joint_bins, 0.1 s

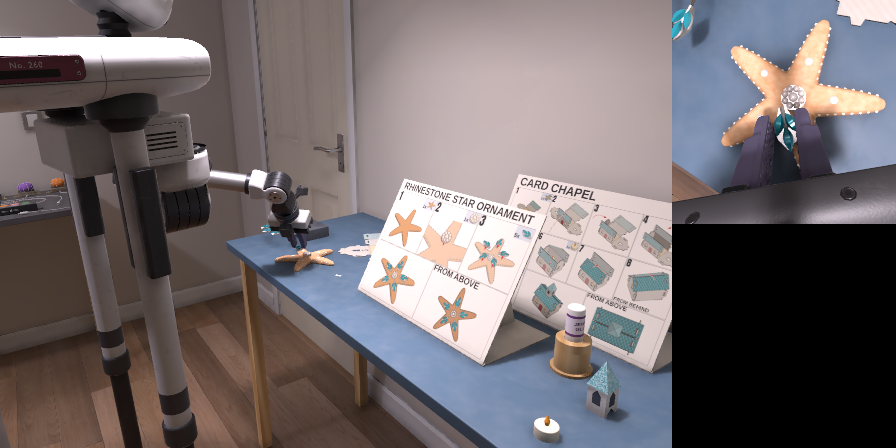R joints -87 93 100 133 127 75 -82, 664 190 63, 45 28 -85, 50 -86 -1, 19. Torso joints 624. Base. Camera -177 -952 555, 62 72 -30, 75 -66 -4

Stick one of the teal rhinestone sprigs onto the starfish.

129 127 129 129 131 130 124 1 128 128 128 128
